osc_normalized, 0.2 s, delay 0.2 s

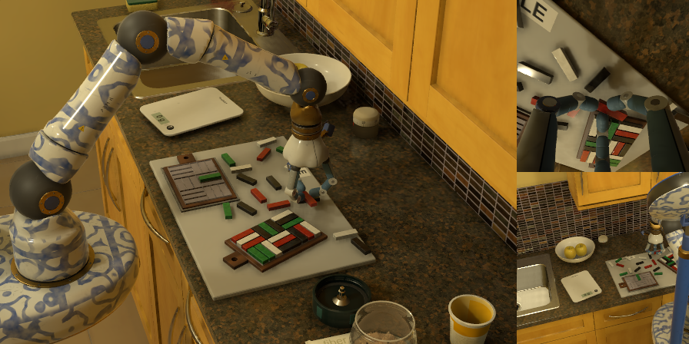R 580 -14 46, 0 -1 -100, 12 -99 1, 15, tips 0 -16 132, 14 7 133, -14 7 133. Base. Camera 12 -1372 1056, 27 79 -54, 94 -33 -1

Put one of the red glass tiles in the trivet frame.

[-0.168, 0.224, 0.005, 0.000, 0.003, -0.025, 1.00, 0.000, 0.000, 0.000, 0.000, 0.000, 0.000, 0.000, 0.000, 0.000, 0.000, 0.000, 0.000]
